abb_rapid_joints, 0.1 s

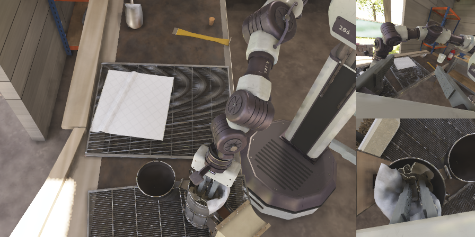R joints 96 -6 -124 36 -56 22 -52, 729 -29 158, 29 8 -95, 26 -96 0, 20. L joints 48 50 -15 106 -65 39 -116, 488 138 418, 5 -99 -11, -100 -5 -4, 104. Torso joints 808. Camera 1034 143 1056, -39 -37 -84, -71 70 3
T_ROB_R: MoveAbsJ [96.2,-6.0,-124.5,36.2,-56.0,21.5,-52.4], vmax, fine, tool0;
T_ROB_R: g_MoveTo 20.2;
T_ROB_L: MoveAbsJ [48.5,50.4,-15.4,106.3,-64.7,38.7,-116.1], vmax, fine, tool0;
T_ROB_L: g_MoveTo 104.0;
Set_torso [807.9];

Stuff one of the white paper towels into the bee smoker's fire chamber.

T_ROB_R: MoveAbsJ [101.6,-3.0,-121.0,43.4,-59.8,20.2,-51.2], vmax, fine, tool0;
T_ROB_R: g_MoveTo 23.2;
T_ROB_L: MoveAbsJ [48.4,50.4,-15.3,106.4,-64.7,38.7,-116.0], vmax, fine, tool0;
